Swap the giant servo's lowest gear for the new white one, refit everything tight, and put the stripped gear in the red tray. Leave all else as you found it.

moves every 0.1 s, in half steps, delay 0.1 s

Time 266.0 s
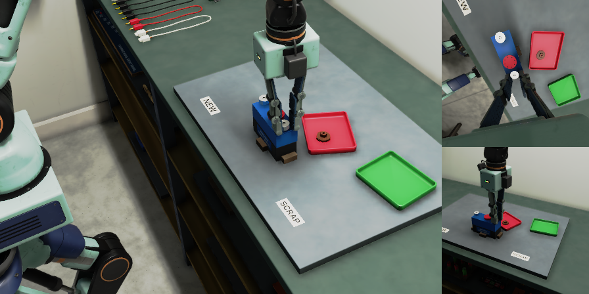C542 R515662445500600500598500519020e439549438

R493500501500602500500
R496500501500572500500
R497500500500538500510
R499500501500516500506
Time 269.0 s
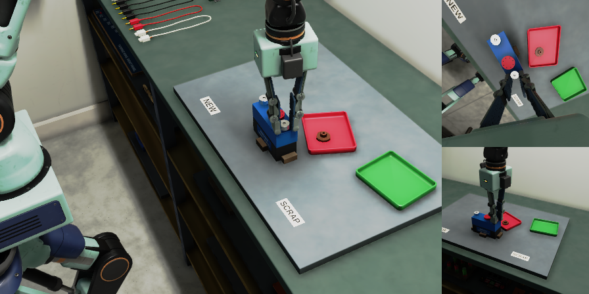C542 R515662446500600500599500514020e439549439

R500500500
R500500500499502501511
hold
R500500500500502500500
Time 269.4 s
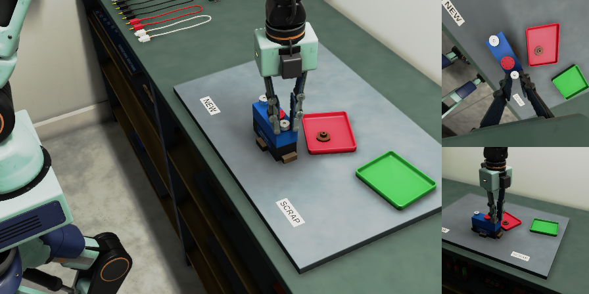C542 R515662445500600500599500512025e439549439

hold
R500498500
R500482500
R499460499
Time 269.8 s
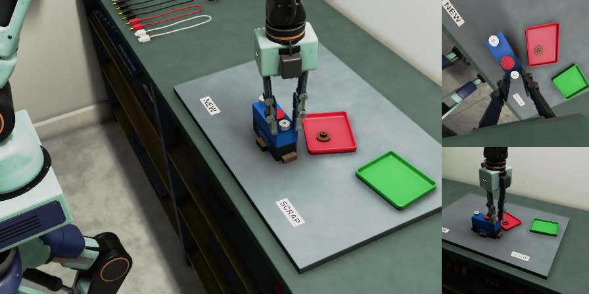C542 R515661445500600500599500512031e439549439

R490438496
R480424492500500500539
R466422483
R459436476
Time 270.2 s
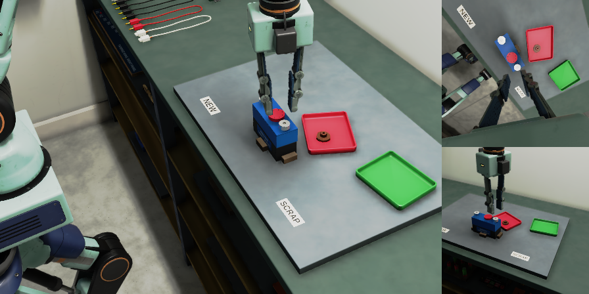C542 R512647444500600500599500512034e432545437

R465452479
R476470487
R489486494
hold
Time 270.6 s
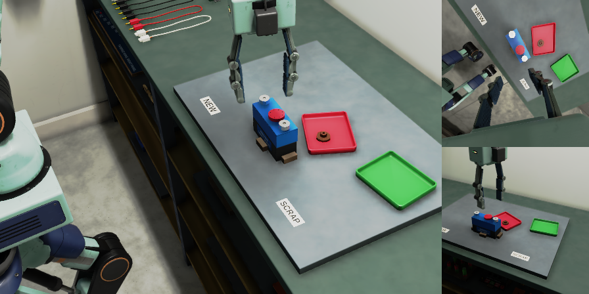C542 R505638440501600500599499512070e422540433

hold
hold
hold
hold
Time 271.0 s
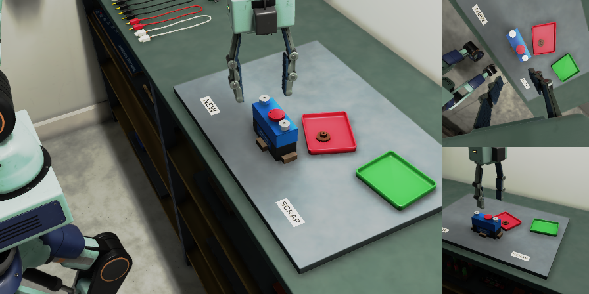C542 R505638440500600500599500512070e422540433

hold
hold
hold
hold
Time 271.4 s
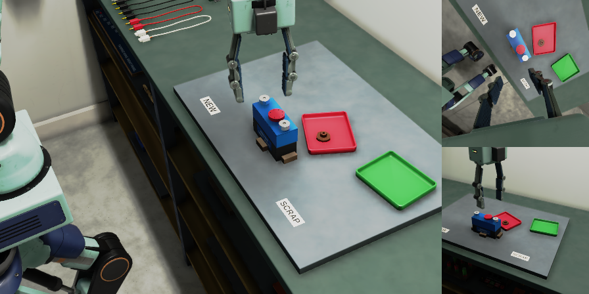C542 R505638440500600500599500512070e422540433

hold
hold
hold
hold
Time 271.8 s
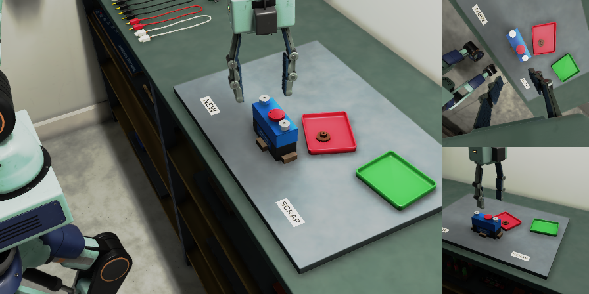C542 R505638440500600500599500512070e422540433

done
